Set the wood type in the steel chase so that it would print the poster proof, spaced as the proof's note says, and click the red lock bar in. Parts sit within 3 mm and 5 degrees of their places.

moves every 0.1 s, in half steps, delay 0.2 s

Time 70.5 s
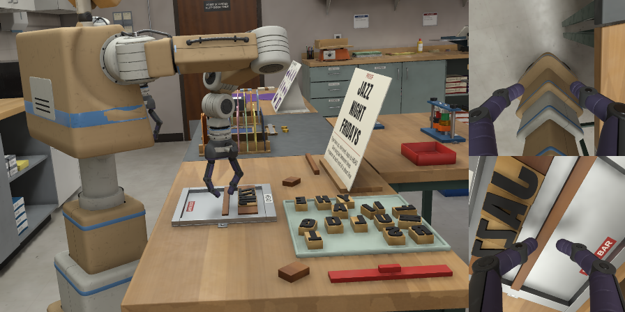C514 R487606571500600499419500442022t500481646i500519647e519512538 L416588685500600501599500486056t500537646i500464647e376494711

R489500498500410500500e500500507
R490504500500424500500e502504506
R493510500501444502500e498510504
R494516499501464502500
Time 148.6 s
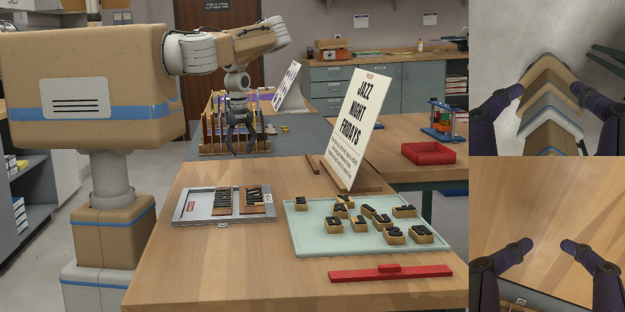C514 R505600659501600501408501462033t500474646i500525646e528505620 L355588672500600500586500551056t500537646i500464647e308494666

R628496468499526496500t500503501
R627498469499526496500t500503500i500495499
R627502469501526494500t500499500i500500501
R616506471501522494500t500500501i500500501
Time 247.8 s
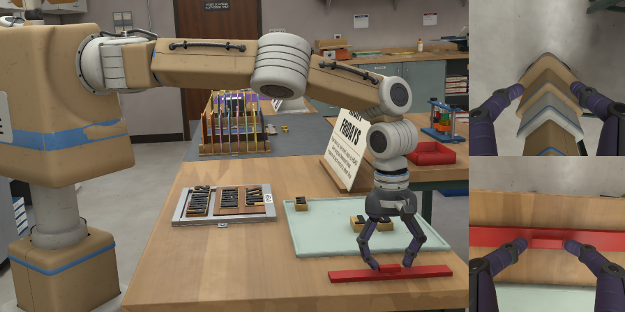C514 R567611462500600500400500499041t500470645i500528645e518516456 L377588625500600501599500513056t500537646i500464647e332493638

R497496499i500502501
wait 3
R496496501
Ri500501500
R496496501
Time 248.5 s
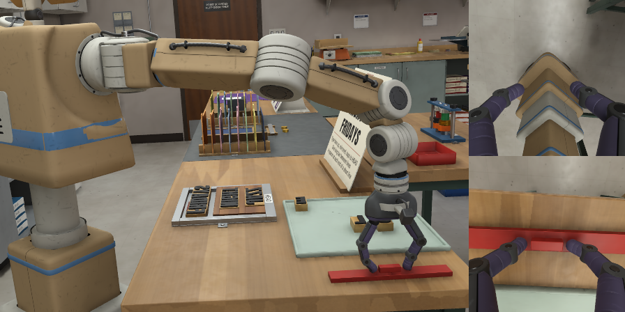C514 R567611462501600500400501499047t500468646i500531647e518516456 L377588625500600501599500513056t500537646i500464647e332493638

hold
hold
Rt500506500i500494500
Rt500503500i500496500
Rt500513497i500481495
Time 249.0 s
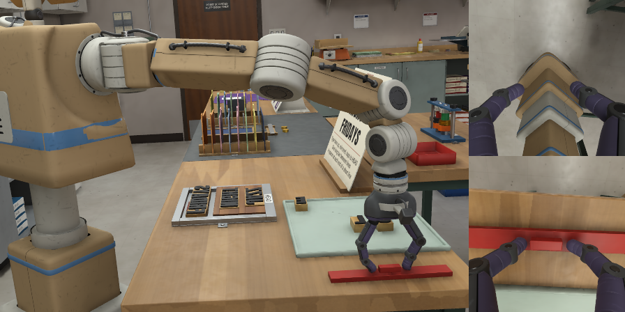C514 R567611462501600500400501499048t500467646i500532647e518516455 L377588625500600501599500513056t500537646i500464647e332493638

Rt500524492i500465486
Rt500532486i500457477
Ri500459478
R496490501t500531486i500458478
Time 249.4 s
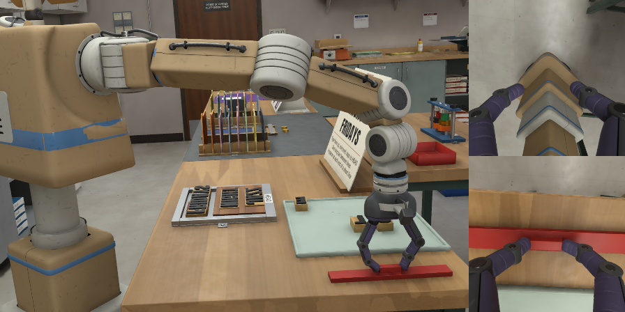C514 R567611462501600500400501499033t500474645i500524645e518516455 L377588625500600501599500513056t500537646i500464647e332493638

R496470501
R495450503500498500500
R486446519500492500500
R474456540498486501500
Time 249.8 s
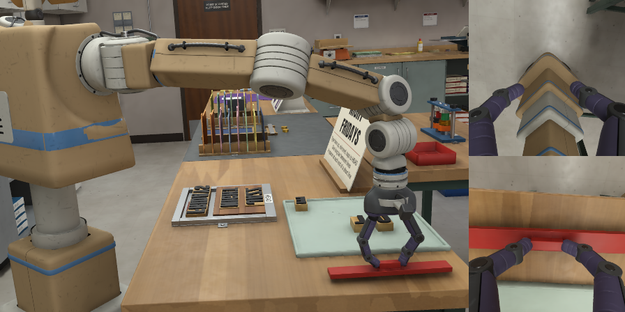C514 R567606462501600500400501499033t500475645i500524645e517514453 L377588625499600501599500513056t500537646i500464647e332493638

R459472564498478501500
R447484582500472500500
R438492591500468500500
R433494597500464500500
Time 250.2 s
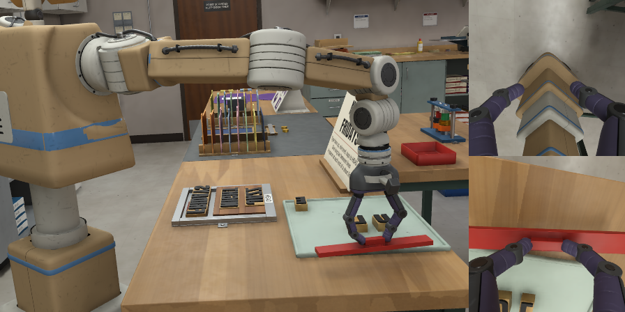C514 R561600473501600499401501486033t500475645i500524645e516513450 L377588625499600501599500513056t500537646i500464647e332493638

R428494600501464502500
R424494598501464502500
R423494596501464502500e519488545
R422494592501464502500e521484556 Le504498499
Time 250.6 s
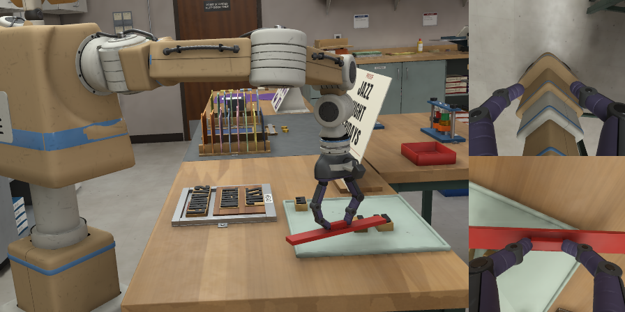C514 R544599496502600499410501457033t500475645i500524645e517512454 L377588625499600501599500513056t500537646i500464647e332493638

R420496591501464502500
R418496590499466503500
R412496592499464503500
R411496590501464502500
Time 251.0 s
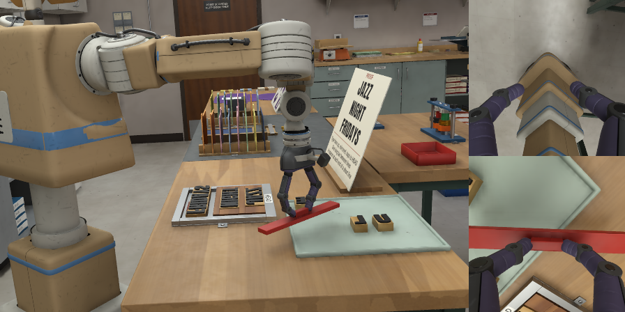C514 R530599513502600499422501438033t500475645i500524645e520510463 L377588625499600501599500513056t500537646i500464647e332493638

R409498587501464502500e505490603
R408498585501466502500e498482610
R403498586501464502500e486482621
R402500584501464502500e478486620
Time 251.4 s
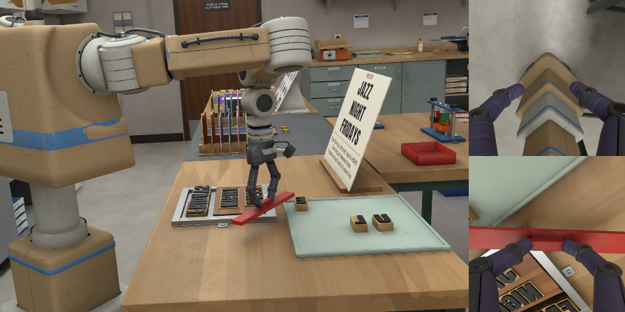C514 R511599532502600499441500419033t500475645i500524645e523508483 L377588625499600501599500513056t500537646i500464647e332493638

R402500579501464502500
R401500578501466502500
R398500577501466502500
R395502577501464502500
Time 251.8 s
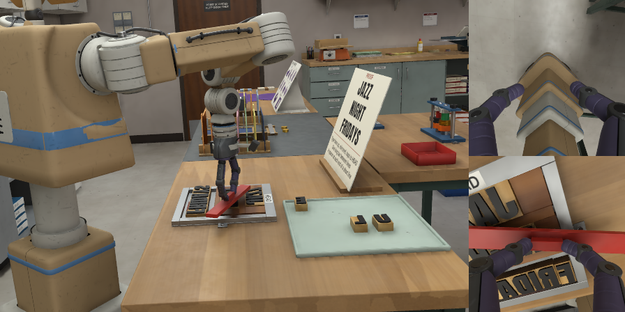C514 R487600552501600500468500405033t500475645i500524645e515506515 L377588625500600501599500513056t500537646i500464647e332493638

R401502568500466500500
R411500558500472500500
R433500544501478502500
R456500528503486501500
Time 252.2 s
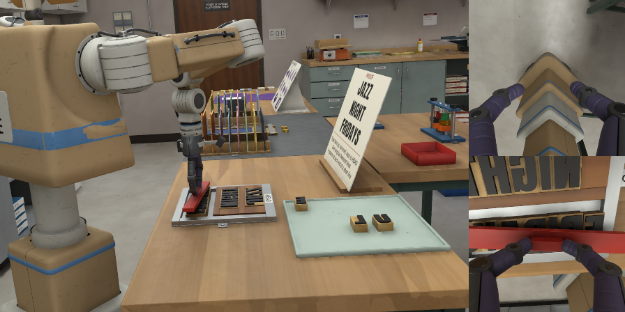C514 R467601566501600499490499401033t500475645i500524645e503507532 L377588625500600501599500513056t500537646i500464647e332493638

R477498513503492501500
hold
R501496497
hold
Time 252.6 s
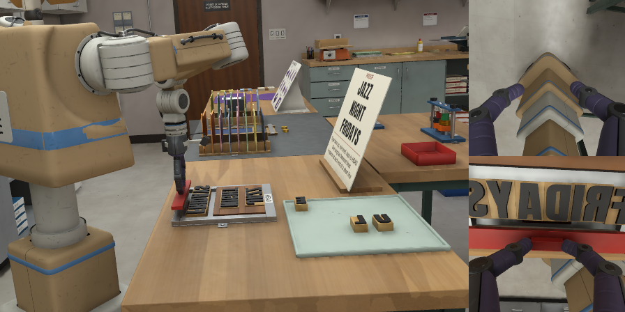C514 R459602571501600500499500400033t500475645i500524645e494509540 L377588625500600501599500513056t500537646i500464647e332493638

hold
hold
R502498496
R504498495
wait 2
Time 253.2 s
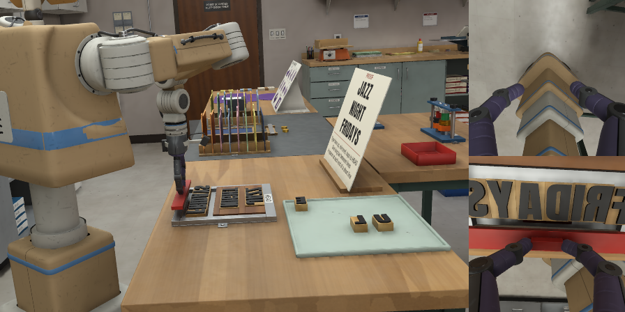C514 R459602571501600500499500400033t500475645i500524645e495509540 L377588625500600500599500513056t500537646i500464647e332493638

hold
R502512496
R504526495e498514501
R503520493
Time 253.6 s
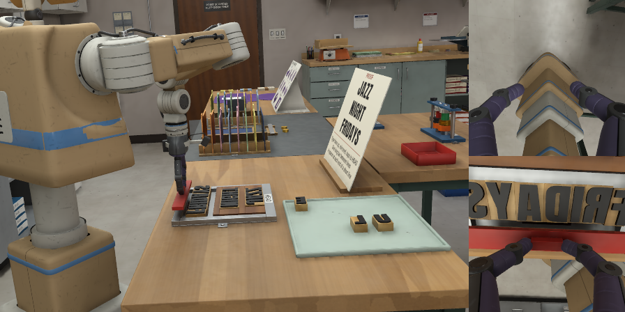C514 R459602571501600500499500400033t500475645i500524645e495509540 L377588625500600501599500513056t500537646i500464647e332493638

R502506496501502502500
R509500496
R518498498500500500500
R522496497
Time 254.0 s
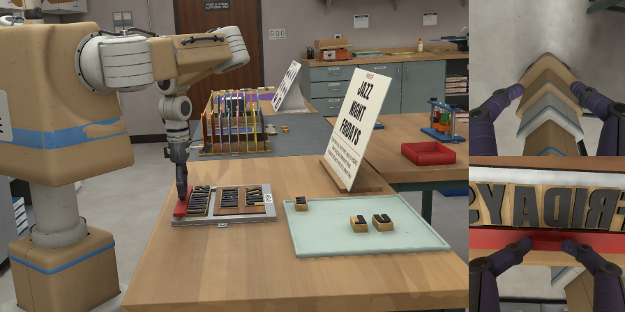C514 R460606570500600500499500400033t500475645i500524645e495511540 L377588625500600500599500513056t500537646i500464647e332493638

R522496497
R513498498496500501500
R503498501493500500500
R498498504
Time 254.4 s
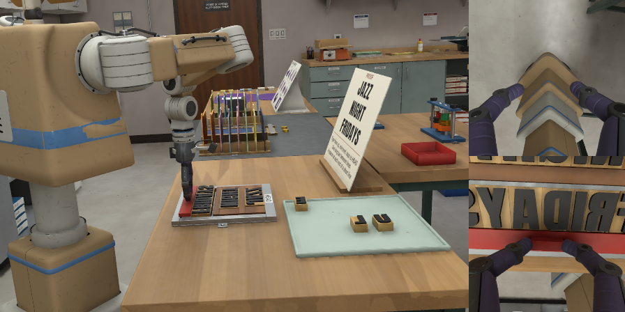C514 R464606570500600500499500400033t500475645i500524645e497511538 L377588625500600501599500513056t500537646i500464647e332493638

R498498504
R500504500503500501500
R499508496506500501500
R498508494507500500500
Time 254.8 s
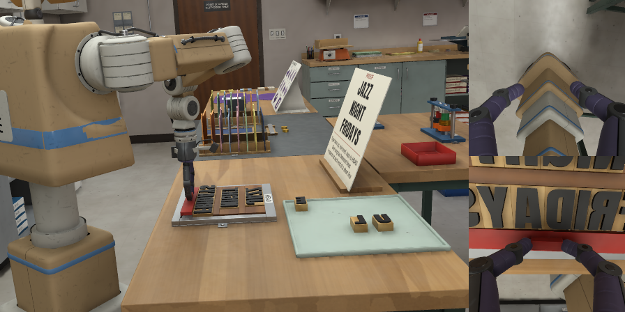C514 R464607572500600496499496400033t500475645i500525645e496511539 L377588625500600500599500513056t500537646i500464647e332493638

R498508494
hold
hold
hold
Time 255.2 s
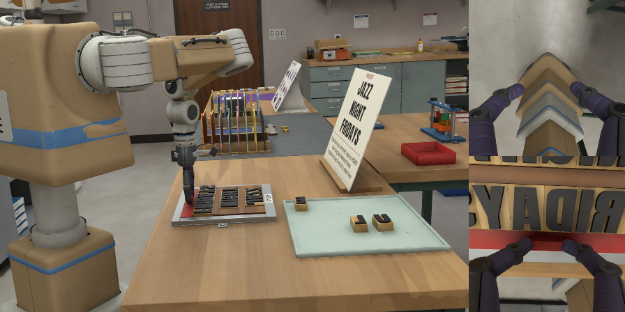C514 R464610571500600500499500400033t500475645i500525645e497513539 L377588625500600501599500513056t500537646i500464647e332493638

R499502498
R499508498
R499514498
R499518496
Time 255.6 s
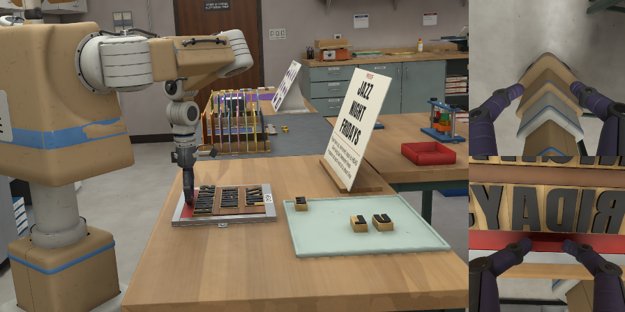C514 R464610571500600500499500400033t500475645i500525645e497513539 L377588625500600501599500513056t500537646i500464647e332493638

R499520496
R498522497
R499524496
hold
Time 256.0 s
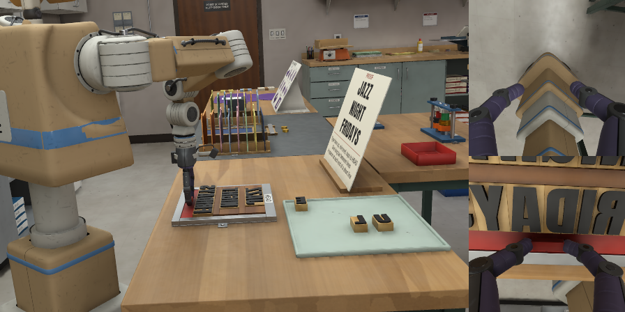C514 R464610571500600500499500400033t500476644i500525645e496514539 L377588625500600501599500513056t500537646i500464647e332493638

hold
R499512496
R498504494
R499498496
R499492496
hold
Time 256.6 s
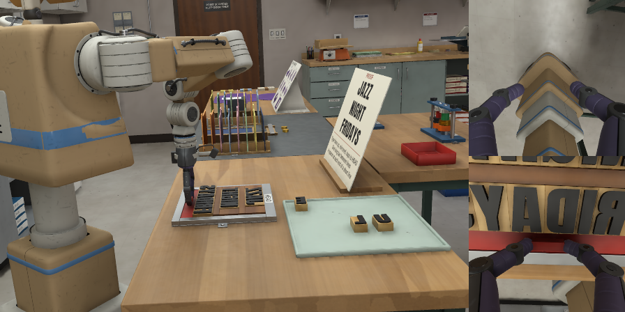C514 R464610571500600500499500400033t500476644i500526645e497513539 L377588625500600500599500513056t500537646i500464647e332493638

R498494497
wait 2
Rt500516495i500476492
Rt500500499i500499500
Rt500498500i500502500
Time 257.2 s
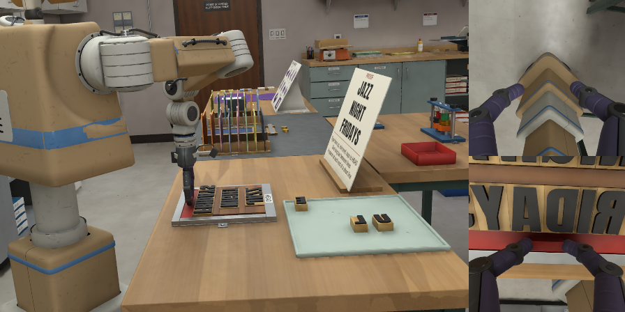C514 R464610571500600500499500400034t500475645i500526646e497513539 L377588625500600501599500513056t500537646i500464647e332493638

Rt500496500i500504500
Rt500491500i500509500
Rt500489501i500510500
Rt500492501i500507501
hold
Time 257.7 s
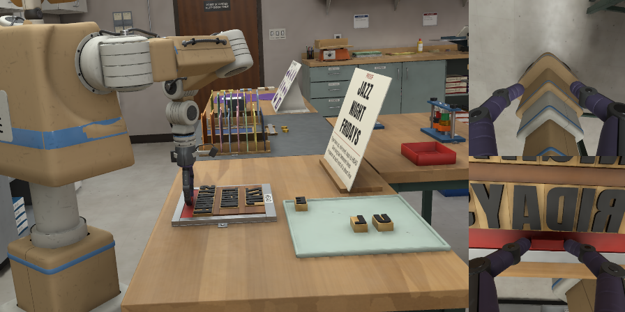C514 R464609571500600500499500400046t500468645i500531646e497513539 L377588625500600501599500513056t500537646i500464647e332493638

hold
hold
R501488497
R501468497
R510446486500504500500
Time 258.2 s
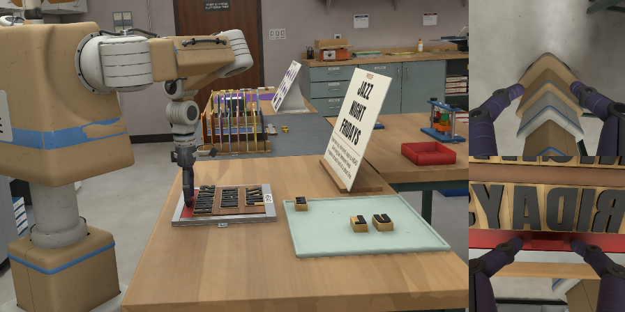C514 R464609571500600500499500400057t500463646i500537647e497513539 L377588625500600501599500513056t500537646i500464647e332493638

R525430466500512500500e531446467
R542424445500518500500e539426447
R560422425500526500500e551428422
R569428414498530501500e557446403
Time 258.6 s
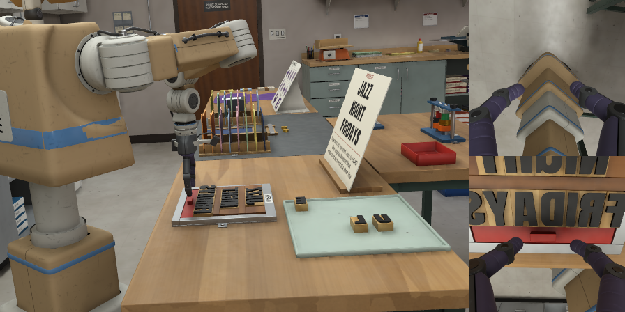C514 R467597567500600501493501400057t500463646i500537647e503501532 L377588625500600500599500513056t500537646i500464647e332493638

R574436410498532501500e549444391
R573452411497532499500e538456392
R572462410497532499500e534476387
R564474420498528501500
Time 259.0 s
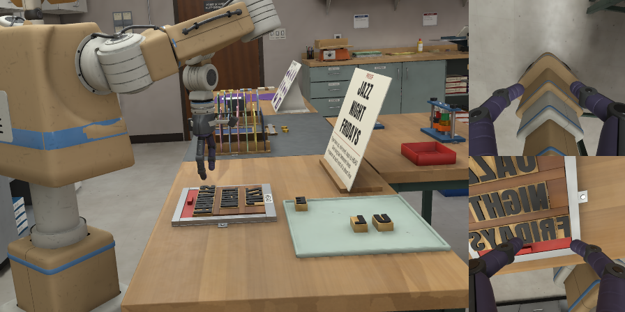C514 R481584552500600501474501403057t500463646i500537647e512491515 L377588625500600500599500513056t500537646i500464647e332493638

R548486438498522501500
R527492462497514499500
R509496484
hold
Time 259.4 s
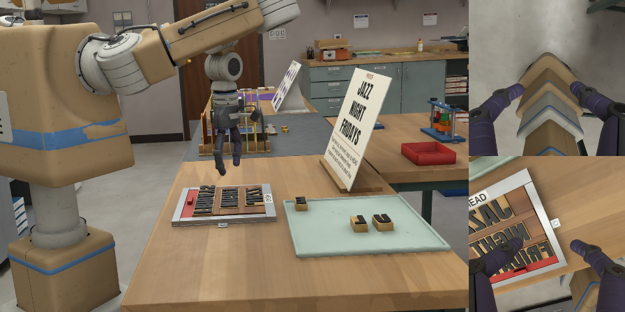C514 R494579536500600501455501411057t500463646i500537647e518489492 L377588625500600501599500513056t500537646i500464647e332493638

hold
hold
hold
hold
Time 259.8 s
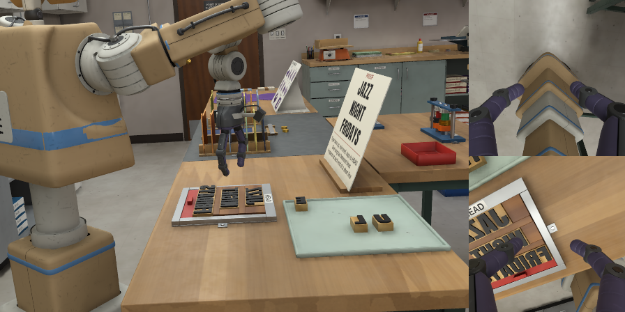C514 R496579534500600500453500412057t500463646i500537647e519489491 L377588625500600501599500513056t500537646i500464647e332493638

hold
hold
hold
hold
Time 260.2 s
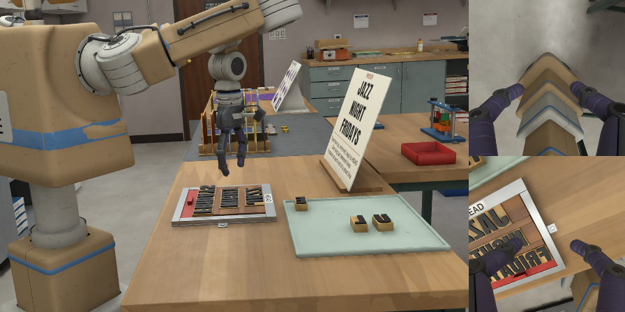C514 R496579534500600500453500412057t500463646i500537647e519489491 L377588625500600501599500513056t500537646i500464647e332493638

hold
hold
hold
hold
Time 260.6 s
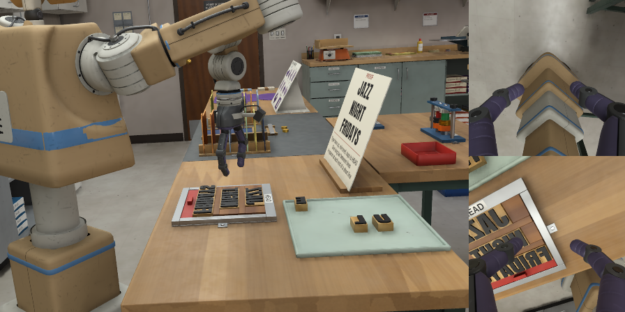C514 R496579534500600500453500412057t500463646i500537647e519489491 L377588625500600501599500513056t500537646i500464647e332493638

done
